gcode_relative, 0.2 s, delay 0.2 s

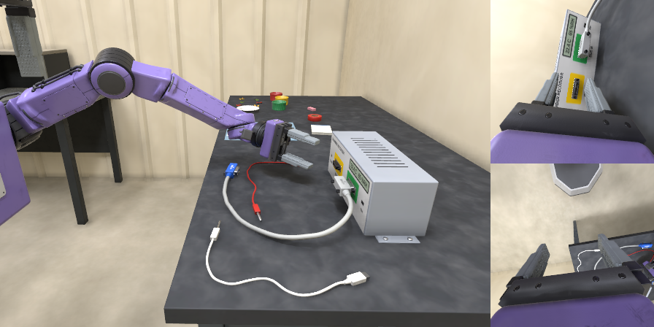R 345 -100 1111, 0 0 -100, 0 100 0, 94. L 783 233 887, 80 -58 -14, -18 0 -98, 51. Camera 642 -494 1157, -2 92 -38, 100 2 0

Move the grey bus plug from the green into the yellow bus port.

T2 G91 G1 X5.7 Y-29.6 Z-8.4 A0.1 B-1.8 C-0.1 S46.0
